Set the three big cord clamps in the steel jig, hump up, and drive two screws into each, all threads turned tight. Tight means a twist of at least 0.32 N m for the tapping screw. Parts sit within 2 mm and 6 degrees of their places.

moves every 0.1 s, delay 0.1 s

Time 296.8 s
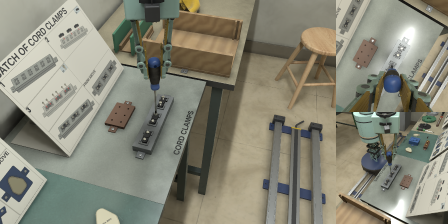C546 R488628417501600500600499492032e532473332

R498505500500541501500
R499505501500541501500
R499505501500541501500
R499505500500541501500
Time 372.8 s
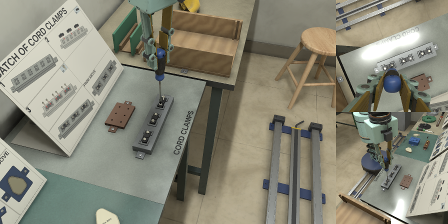C546 R491629430500600500427500432032e533481341

R499499499500495500500
R499494499500487500500
R499493499501476500500
R499496499500465500500
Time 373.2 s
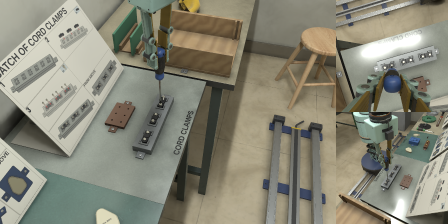C546 R491628430500600500438500422032e534480340

R500500498500460500500
R500500498499460500500
R500499498500460500500
R500500499500460500500
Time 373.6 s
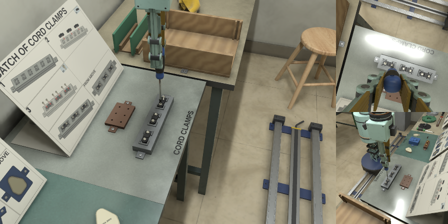C546 R490627429500600500501500400032e534479339

R500500498500460500500
R501500498500461500500
R501500498500461500500
R501500499500460499500
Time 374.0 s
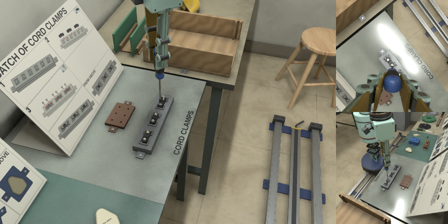C546 R491627428500600500552500414032e534479339

R501500499500460499500
R501500499500460500500
R502499500500461500500
R502499500500461500500
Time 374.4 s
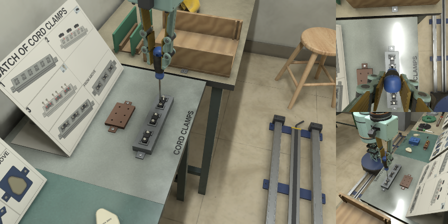C546 R491627428500600500594500467032e534478338

R502500500500461500500
R502500500500461500500
R502500500500461500500
R502500501500461499500
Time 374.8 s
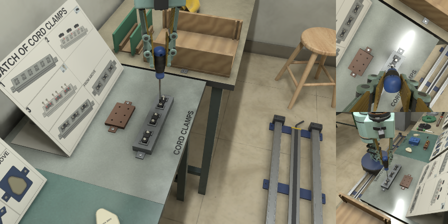C546 R492627428500600500596500527032e535478338

R502500501500461499500
R501500501500461500500
R501500501500461500500
R501499502500461500500
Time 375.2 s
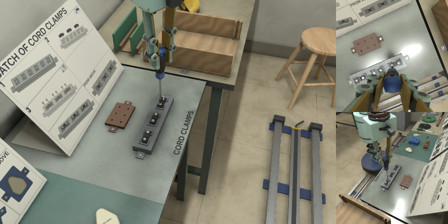C546 R493627428500600500564500577032e535478339

R501500502500461500500
R501500502500461500500
R500500501500461500500
R500500501500461500500
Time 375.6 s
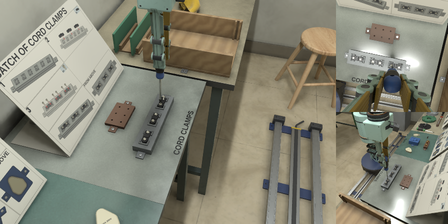C546 R493627429500600500509500600032e535479339

R500501502501461500500
R499501502501460500500
R499501502500460500500
R499501502500460500500
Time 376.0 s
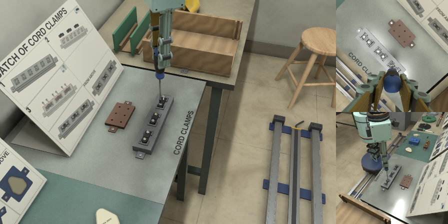C546 R493628430500600501450500586032e535479340

R499502501500460500500
R499503500500472500500
R499506500500492500500
R500506500500513500500
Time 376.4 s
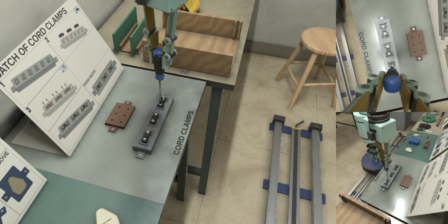C546 R492629430500600500421500561032e534480340

R501505499500529500500
R502505499501538500500
R501505499501542500500
R501505499500542500500
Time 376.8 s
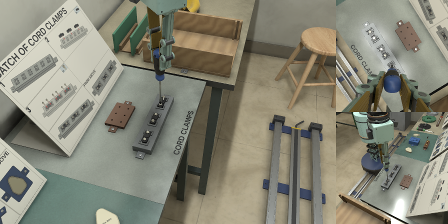C546 R493629430500600500460500592032e534480340

R500505499500542500500
R501505498501542500500
R500505498501542500500
R500505499500542500500
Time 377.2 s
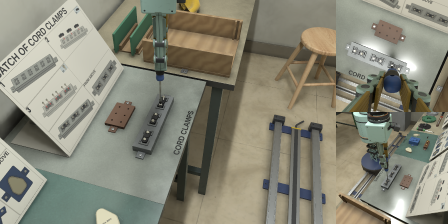C546 R493629429500600501513499599032e535479340

R499505499500542501500
R499505498500543501500
R499505498501543500500
R499505499500542500500
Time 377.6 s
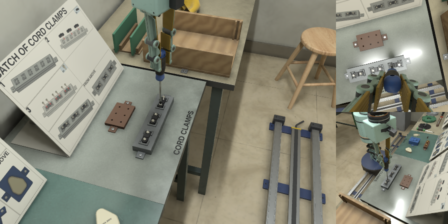C546 R493629428500600501574499567032e534479339

R499505499500542500500
R499505499500542501500
R498505499500542500500
R498505500500541500500
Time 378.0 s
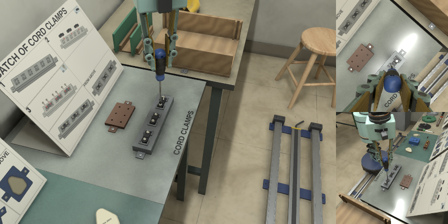C546 R492629428500600501599500511032e534479339

R498505500500541500500
R499505499500541501500
R499505500500541501500
R498505500500542501500
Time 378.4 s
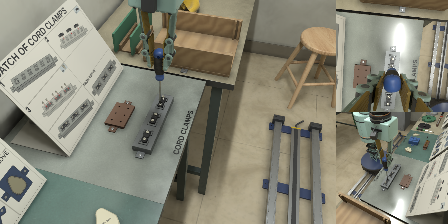C546 R491629428500600500588500453032e534479339

R498505501500542500500
R498505501500542501500
R499505501500538501500
R499505500500523501500
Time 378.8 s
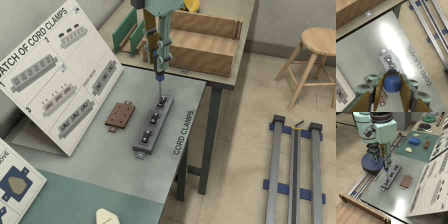C546 R491629429501600500552499414032e533480340

R499505500500509501500
hold
hold
R500505500500505500500
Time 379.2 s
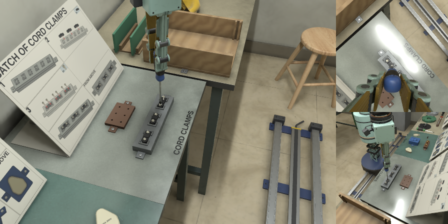C546 R491629429500600500540500408032e533480340

R499505500501508500500
R500505500501507501500
R500505500
hold
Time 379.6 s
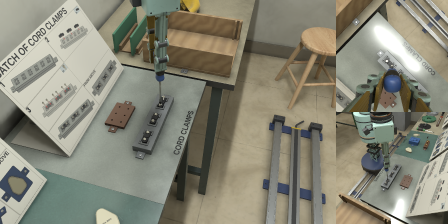C546 R491629429500600500534500406032e533480340

R499505500500501500500
hold
hold
R500505500500505501500
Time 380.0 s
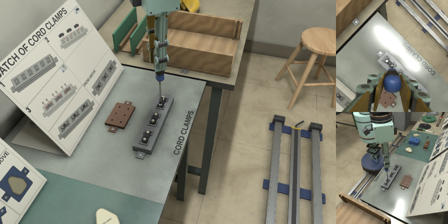C546 R491629429500600500534500406032e533480340

R500505500500508500500
R499505500500506500500
hold
hold
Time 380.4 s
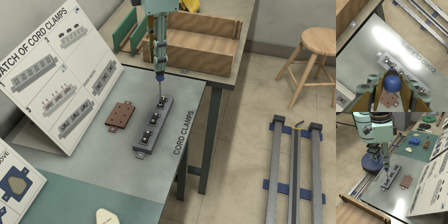C546 R491629429501600500528500404032e533480340

hold
R500505500501506501500
R500504500501509501500
R500504500500506500500
R499504501500503500500
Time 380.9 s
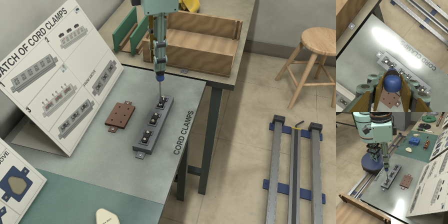C546 R491629429500600500521500402032e533480340

hold
hold
R500505500500505500500
R500505500500508500500
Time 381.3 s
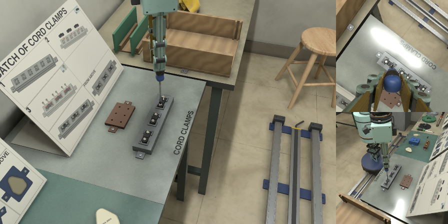C546 R491629429500600500520500402032e533480340

R500505500500507500500
hold
hold
R500503499501496500500
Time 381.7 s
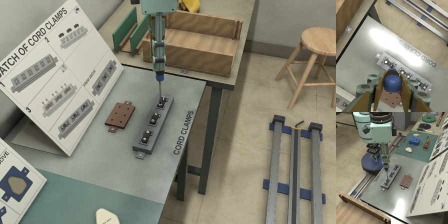C546 R491629429500600500515500401032e533481340

R500501499501490500500
R500497499500493500500
R500493500500494500500
R500491499500482500500
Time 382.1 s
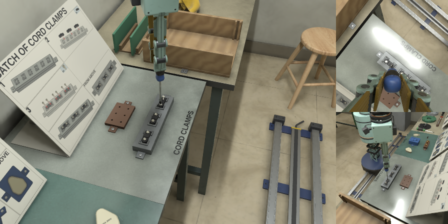C546 R491629429500600500525500403032e533480339

R501492499500467500500
R501495499500461500500
R501496499499461500500
R501497499499461500500
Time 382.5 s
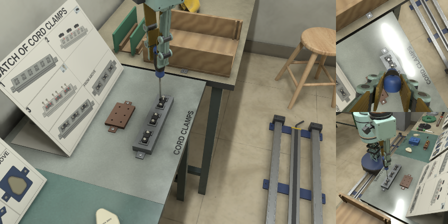C546 R491626428500600501568500427032e534478338

R502499501500461499500
R502499502500461500500
R502500502500461500500
R503500503500460500500
